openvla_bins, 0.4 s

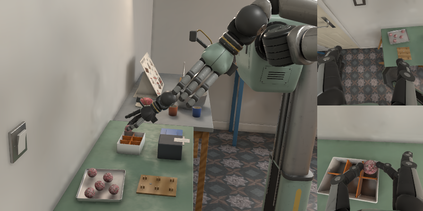R -142 101 1834, -81 57 15, -5 -33 94, 29, tips 0 -25 144, 23 84 143, 0 22 146, -23 78 145. L 76 -37 969, -64 72 27, 19 -19 96, 126, tips 0 76 145, 23 -74 147, 0 -74 147, -23 -74 147. Base. Camera 754, 5 -95 -31

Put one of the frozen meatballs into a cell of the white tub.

128 128 127 128 128 128 29 128 128 128 128 128 128 128 128 128 128 128 128 128 128 128 128 128 128 255 128 128 128 128 128 128 128 128 128 128 128 128 128 128 128
